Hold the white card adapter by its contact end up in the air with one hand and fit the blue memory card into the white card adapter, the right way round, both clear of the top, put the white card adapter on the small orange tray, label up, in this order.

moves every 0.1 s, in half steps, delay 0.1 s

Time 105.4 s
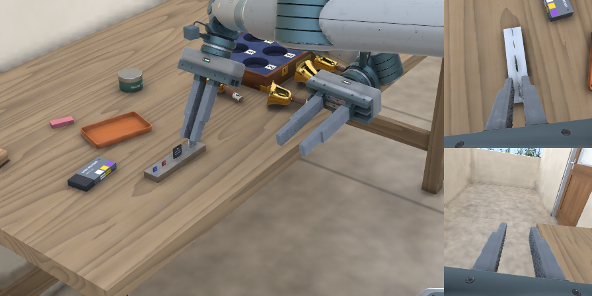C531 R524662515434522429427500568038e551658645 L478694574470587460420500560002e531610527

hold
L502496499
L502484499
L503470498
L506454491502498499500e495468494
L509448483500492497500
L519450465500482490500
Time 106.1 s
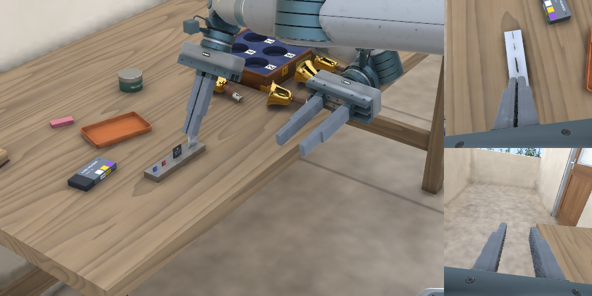C531 R524662515434522429427500568038e551658645 L479690574470587460420500560002e531607526

L531456449502472483500
L537462434501466479500
L541464426503462478500
L544466426502460476500
L544466426502460476500e491490449
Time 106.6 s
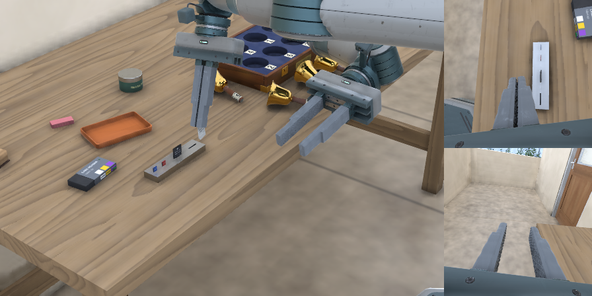C531 R524662515434522429427500568038e551658645 L484681563488590457410509543002e528602517

L545466428501460474500e495476454
L543464427501460474500e498464454
L544464429502460476500e499454453
L545464430502460476500e501456452
L545464430502460476500e500470444
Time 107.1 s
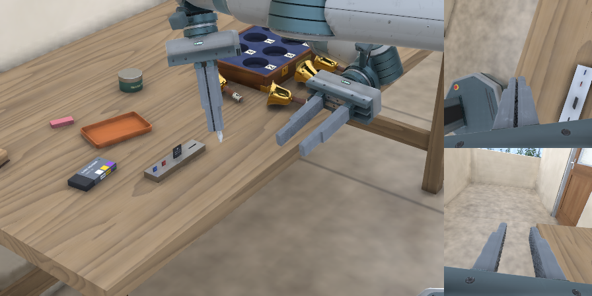C531 R524662515434522429427500568038e551658645 L494674548518590459404526515002e527595505

L543464432502460476500e502474443
L541464431502460476500e504480439
L542462433502460476500e504484436
L542462433502460476500e506488432
L542462433502460476500e507486434
